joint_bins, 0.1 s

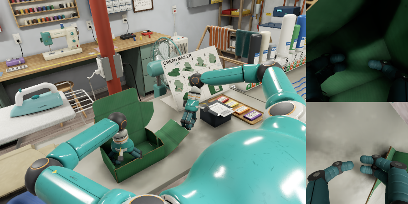R joints 93 80 -76 93 120 -72 -83, 498 -260 32, -15 41 -90, -31 84 43, 12, tips 0 -15 129, 12 14 131, -12 13 130. L joints 99 47 -73 96 80 -82 -57, 529 70 2, 8 -4 -100, 61 79 2, 45, tips 0 31 129, 12 -32 128, -12 -29 130. Torso joints 397. Base. Camera -115 323 674, 73 -47 -49, -59 -80 -9

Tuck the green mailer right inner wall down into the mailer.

131 128 129 130 127 127 134 26 128 128 128 128 128 128 128 128 128 128 128 128 128 128 128 128 82 128 129 129 128 128 128 128 128 128 128 128 128 128
